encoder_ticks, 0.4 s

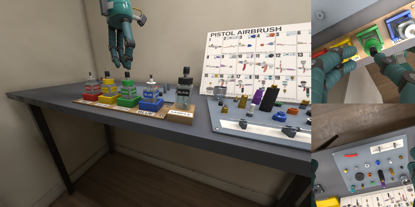R joints 147 71 -74 120 129 -98 -5, 352 -119 260, 0 0 -100, 0 100 0, 126, tips 0 -75 146, 12 74 147, -12 74 147. L joints 129 104 -86 129 -70 90 -54, 383 310 130, -1 0 -100, -28 -96 1, 25, tips 0 25 150, 12 -17 147, -12 -17 146. Torso joints 359. Base. Head 34 20. Camera 169 52 121, 77 53 -35, 56 -83 0
3721,2851,1206,3411,3515,934,1996,126,0,-75,146,12,74,147,-12,74,147,3518,3234,1070,3521,1257,3070,1439,25,0,25,150,12,-17,147,-12,-17,146,359,0,0,2048,2439,2278

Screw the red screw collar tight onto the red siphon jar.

3720,2852,1205,3412,3514,935,1996,126,0,-75,146,12,74,147,-12,74,147,3521,3232,1074,3519,1259,3078,1442,18,0,18,146,12,-17,147,-12,-17,146,360,0,0,2048,2438,2278
